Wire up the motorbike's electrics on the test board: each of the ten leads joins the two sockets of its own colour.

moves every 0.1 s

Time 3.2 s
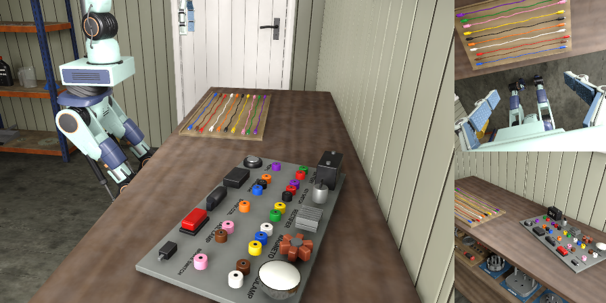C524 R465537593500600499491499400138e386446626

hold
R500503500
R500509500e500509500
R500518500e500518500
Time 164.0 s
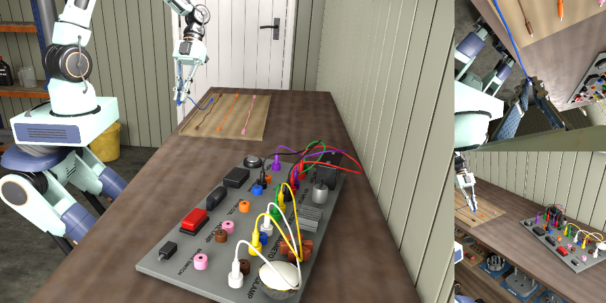C524 R464579531482585451594500465010e408469542

R484474446510514496500
R484480443510514495500
R484484442509513495500
R485486442508513494500
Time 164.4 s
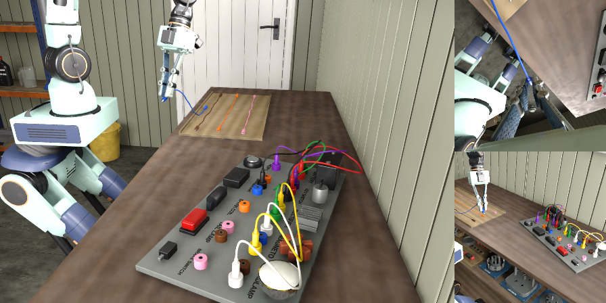C524 R458570509480592468586501449010e394462519

R485486442508513494500
R485485441508513493500
R486486440508513493500e471502476
R487486440507513492500
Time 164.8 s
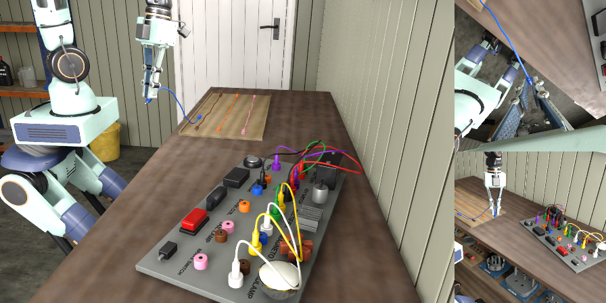C524 R450563480486598487572501431010e380462506

R492488440506513492500
R498490441506514491500
R507494446506513491500
R514497456504511492500
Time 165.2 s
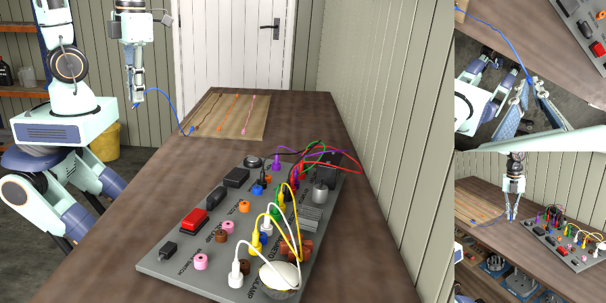C524 R448559455498600501557502418010e386462508

R519499464502510493500e570507524
R523502465502510493500
R531506461503511491500
R541509459504511490500
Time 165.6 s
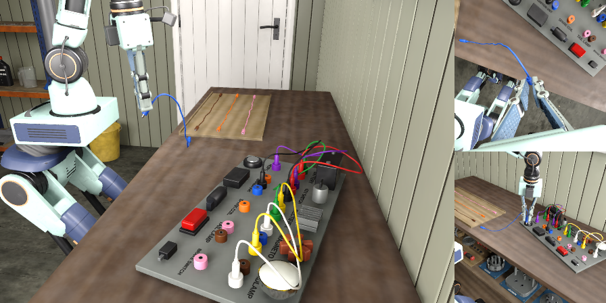C524 R458560439509599505544501410010e415467512

R543510460504512490500
R543510460503513489500
R544510461502513489500e529524469
R544510463502512489500e525524471
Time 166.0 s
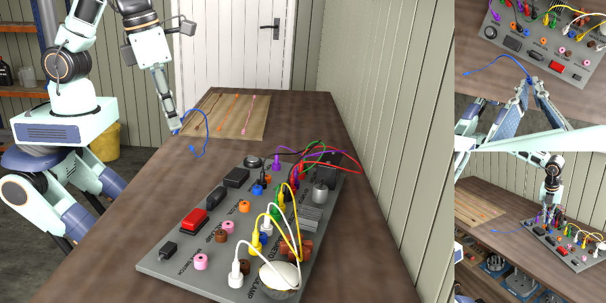C524 R474564424522597508529501404010e433479498

R544510463501512488500e520524471
R543509463501513488500e515522473
R544509463501513488500e513523473
R544510463500513488500e512523475
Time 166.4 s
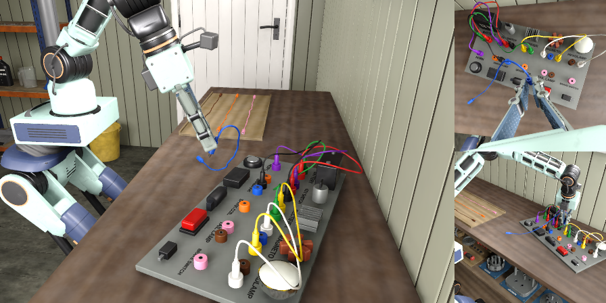C524 R495569405541591505509501400010e441490485

R543512465499513488500
R540517469499514488500
R532528476498514487500
R522537484498514487500
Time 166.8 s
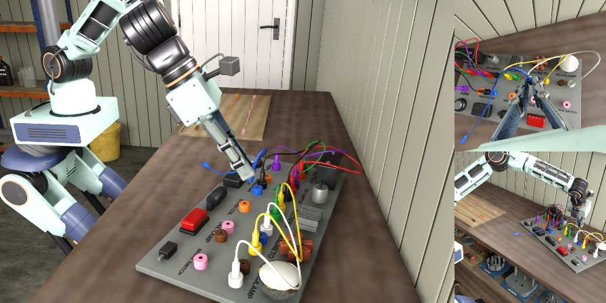C524 R511577391556583495490500400010e445499476

R511539492498513489500e506506502
R504536499498510492500
R502528502498506496500
R501518502499503498500
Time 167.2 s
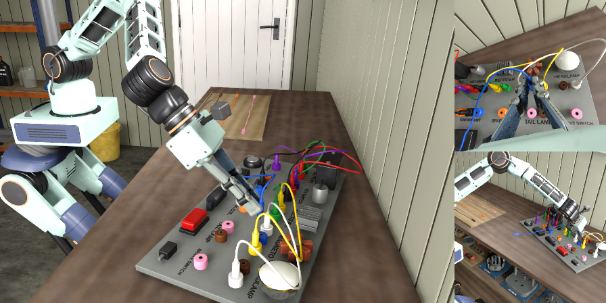C524 R514592388565574484476500403010e447502476

R501513502
R500509502
hold
hold
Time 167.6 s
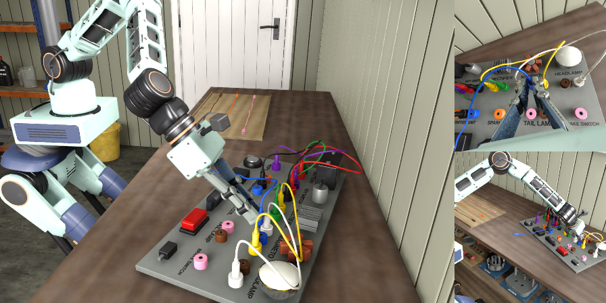C524 R514596389565574483475500403010e447503475

hold
hold
R501503499501500500500
R502506499501500499500
R502509499501500498500
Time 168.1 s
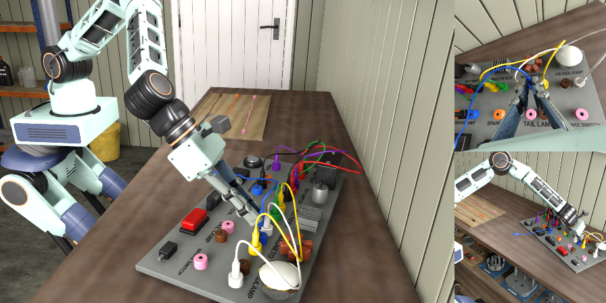C524 R514597389565574484475501403010e448504474

R501510500501500499500
R500511500
R499511501501500501500
R498513502501500502500
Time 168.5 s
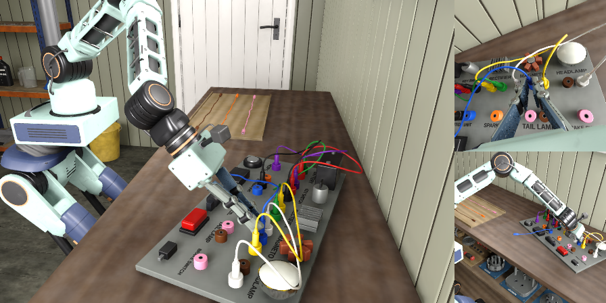C524 R515601389566573485475502403010e448506473

R498518502502500504500
R497519503
R497521503
R497521503502500505500
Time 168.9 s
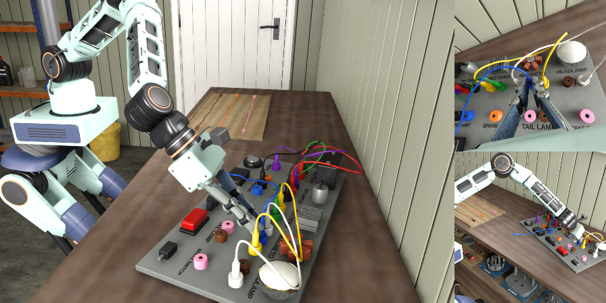C524 R515602388567573484475502403010e448506472

hold
R498516503502499504500
R499508502501499502500
R499502501501500501500
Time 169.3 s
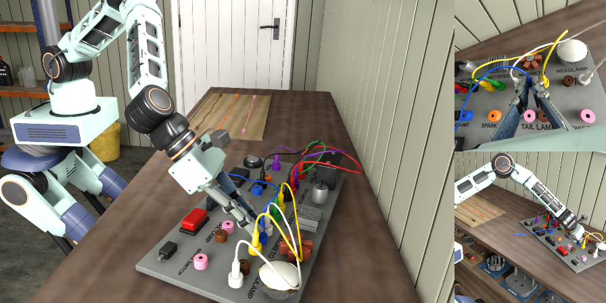C524 R515603388566573485475502403010e448507472

R500497501500500500500e502499503
hold
R500496501
hold
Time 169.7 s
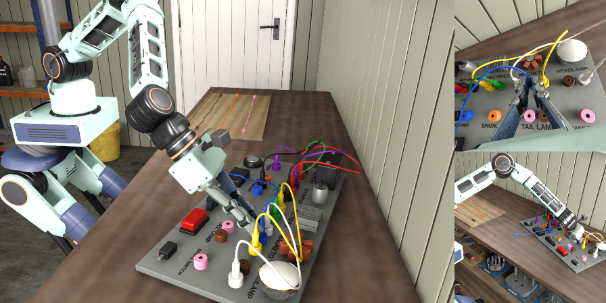C524 R515603388566574485475502403010e449507473

hold
R500496500500500499510
R500496500500500499508
hold
hold
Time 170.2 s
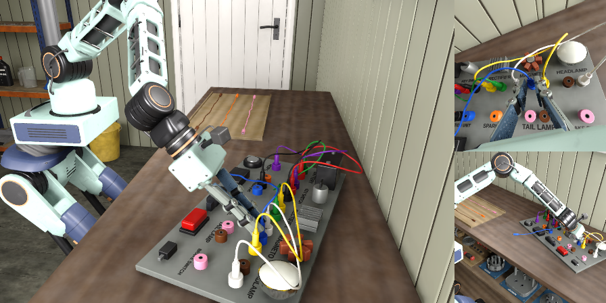C524 R515601389566573484475502403019e448506473

R498499501
R496495501
R493487503499501501500
R490477505499502502500
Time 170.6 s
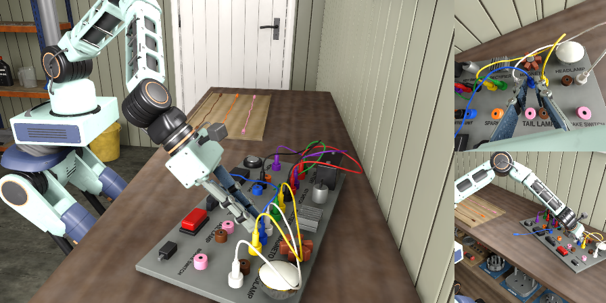C524 R513599389566573484474502403019e447504474

R488468512500503504500
R488462519502506509500
R490463527504509513500e501477543
R492466533506511516500e507486546
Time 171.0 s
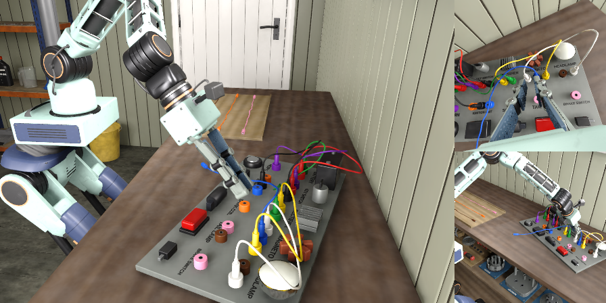C524 R509585395558579480468500405019e445492488

R493475535508512518500e511496541
R493484534509513519500e515505532
R493492533510513519500e517512522
R494498532511513518500e518517513
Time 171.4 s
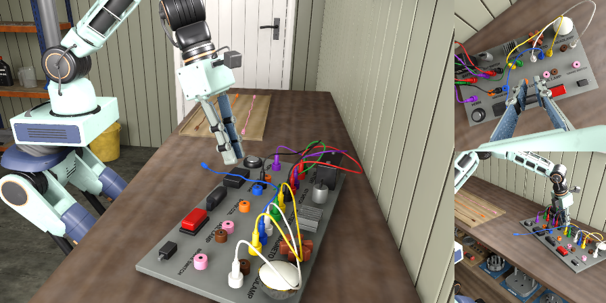C524 R505575412529594483449500414019e450493503

R493500532512513518500
R493501532513513518500
R494501532514513516500
R494502531515513515500
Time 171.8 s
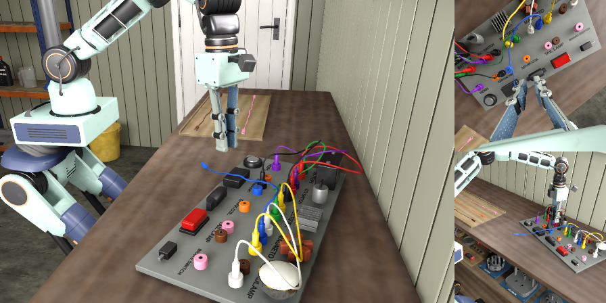C524 R502575423505600495435500424019e456500503

R493502531516513515500
R493503530516513514500
R493505530517513513500
R493509530518513512500
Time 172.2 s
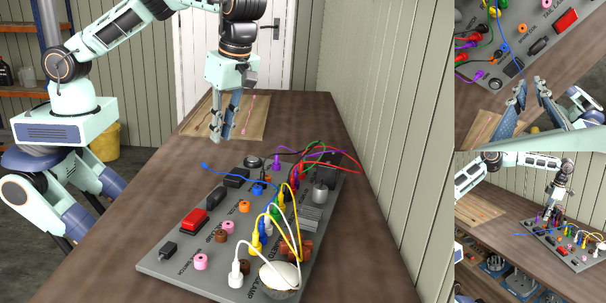C524 R499576438484596522419500441019e459508495

R492515529518513511500
R491522530518513511500e500514478
R492529528517512509500e496509477
R492534525516511507500e495508477
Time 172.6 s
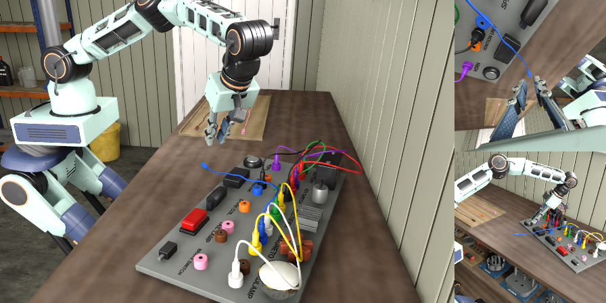C524 R495585451476584549410499457019e460513486

R493535522513509505500e498510481
R494533517510507504500e500512488
R496525511507505502500
R498517507504503501500
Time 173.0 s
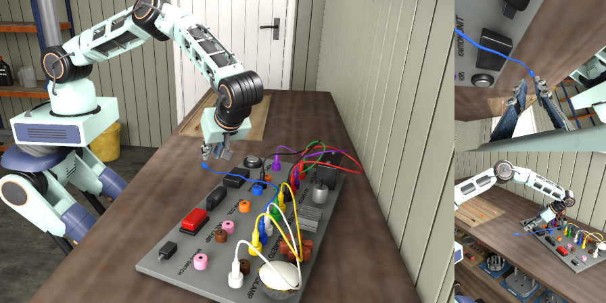C524 R493599458477573564405500467019e459518480

R499509504502501500500
hold
hold
hold
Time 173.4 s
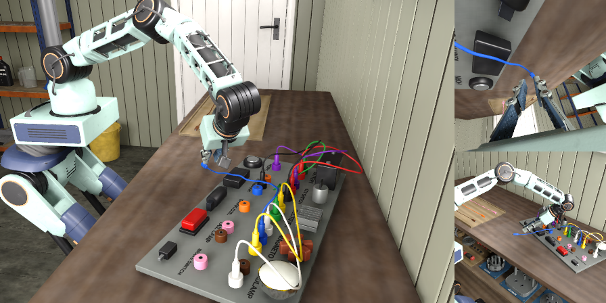C524 R492602460478572566405500468019e460520480

hold
R499502503499499500500
R496504509497498499500
R493506517494496498500
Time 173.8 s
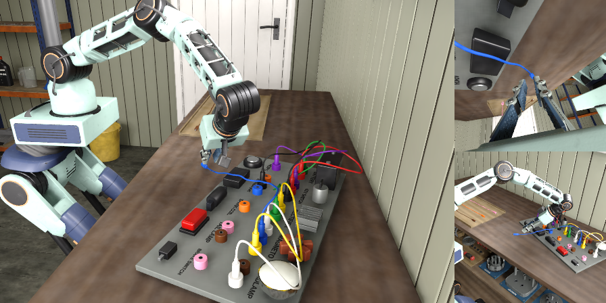C524 R492602461478573564406500467019e460517482

R490509522492495498500
R491511522493494498500
R492512518495495498500
R495512510497497499500
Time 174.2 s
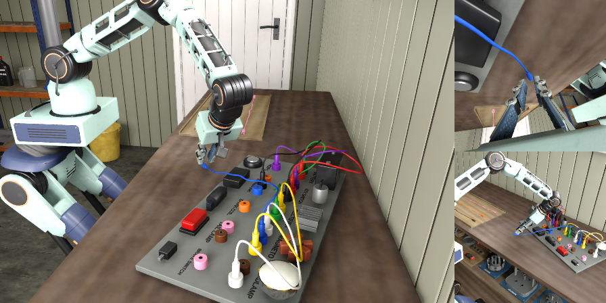C524 R488607470476580555408500460019e460509494

R499511503
R501510499
R501508499
hold
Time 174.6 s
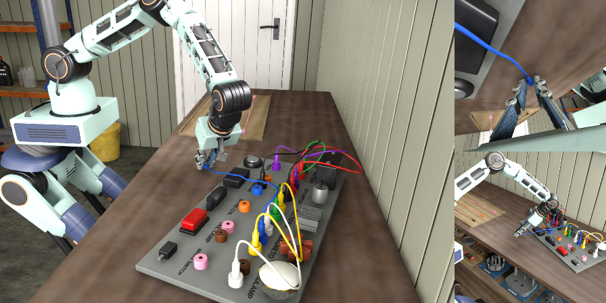C524 R488611471475580554409500459019e461510495

R500502500
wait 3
R500501499
R501501499
R501500499
hold
hold
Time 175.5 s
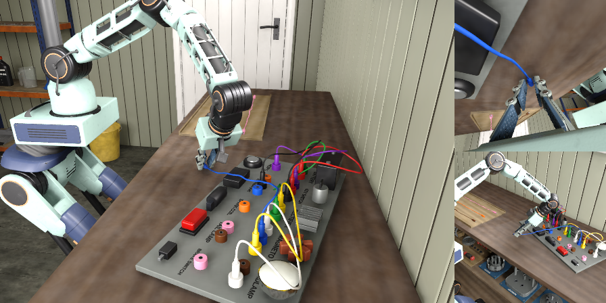C524 R488611470475580554409500459019e461511494

hold
R500500500500500500481
hold
hold
hold
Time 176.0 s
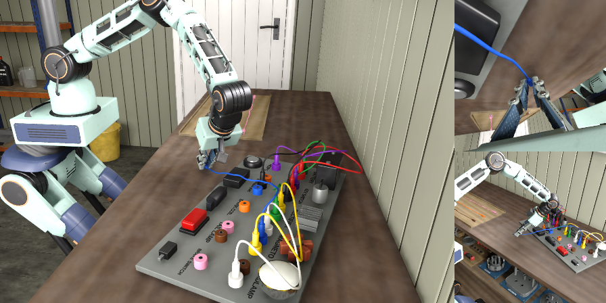C524 R488611470475580554409500459011e461511494

hold
hold
hold
hold
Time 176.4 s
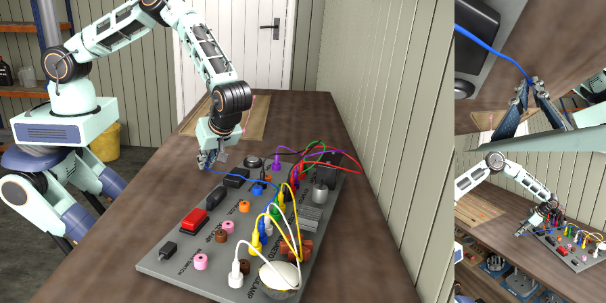C524 R488611470475580554409500459010e461511494

R500495499499500500500
R501488499498500499500e498492508
R502478497495499498500
R504470495493497497500
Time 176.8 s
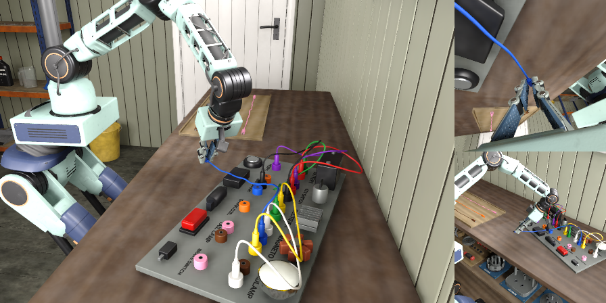C524 R489604469477584550409500458010e459507497

R508465494490492495500
R511464492487487493500
R513466492486484492500
R513469491486483491500
